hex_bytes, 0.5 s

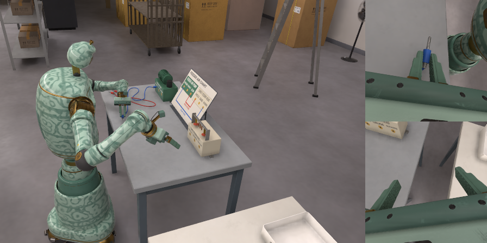R -23 778 1085, 60 73 33, 69 -25 -68, 110. L -350 1017 1715, 9 73 -67, -98 -5 -19, 14. Base. Camera 1072, 3 52 85, 100 -5 0

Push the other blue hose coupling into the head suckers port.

8008008008008008000009066896C8A078D03EBFFF800800800
